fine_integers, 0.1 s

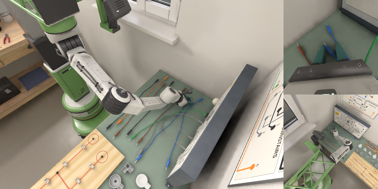R 889 368 878, 43 64 -64, 83 -56 0, 34. Base. Camera 994 -226 1691, -39 43 -81, 76 65 -2
88859,36828,87843,-22365,-11929,-10431,3395,0,0,0

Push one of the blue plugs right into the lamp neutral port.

88870,36860,87703,-22373,-11918,-10403,0,26,7,-1
